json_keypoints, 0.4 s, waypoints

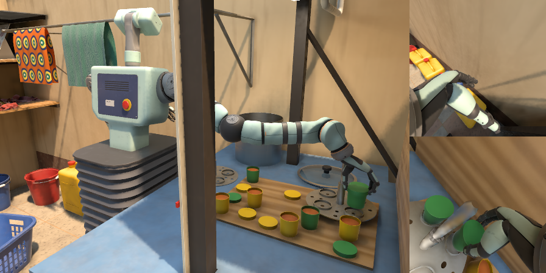R 62 -879 881, 1 0 -100, 12 -99 0, 51, tips 11 10 104, 18 74 105, 3 74 105. L 435 80 929, 44 -57 -70, -47 -81 36, 81, tips 13 10 103, 18 -89 104, 3 -90 105. Base. Camera -869 -902 1298, 82 50 -29, 52 -86 -2
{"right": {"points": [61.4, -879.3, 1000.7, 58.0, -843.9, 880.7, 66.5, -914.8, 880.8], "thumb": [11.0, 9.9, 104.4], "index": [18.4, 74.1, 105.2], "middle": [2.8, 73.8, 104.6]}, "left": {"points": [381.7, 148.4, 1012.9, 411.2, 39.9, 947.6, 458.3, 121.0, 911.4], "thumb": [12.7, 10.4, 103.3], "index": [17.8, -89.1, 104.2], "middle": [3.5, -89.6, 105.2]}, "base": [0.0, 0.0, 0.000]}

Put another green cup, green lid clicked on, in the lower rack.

{"right": {"points": [64.4, -878.5, 985.3, 60.1, -850.3, 865.3, 66.9, -906.8, 865.3], "thumb": [15.4, 48.9, 92.1], "index": [17.0, 46.2, 100.9], "middle": [3.8, 59.7, 102.5]}, "left": {"points": [381.8, 148.3, 1012.9, 411.2, 39.7, 947.5, 458.4, 120.9, 911.3], "thumb": [12.7, 10.3, 103.3]}}
